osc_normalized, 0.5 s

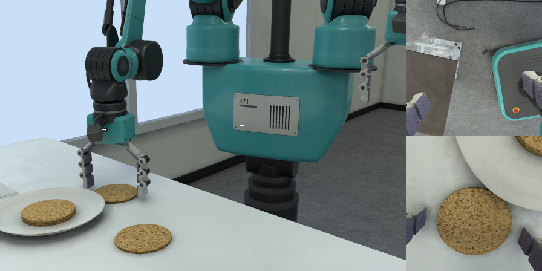R 522 -196 8, 0 0 -100, 0 -100 0, 116. L 373 324 200, 0 0 -100, 0 -100 0, 116. Camera 1246 304 363, -89 -37 -27, -39 92 0

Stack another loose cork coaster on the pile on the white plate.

[-0.001, -0.001, 0.002, 0.000, 0.000, 0.000, -0.39, -0.002, 0.001, 0.001, 0.000, 0.000, 0.000, -1.00]
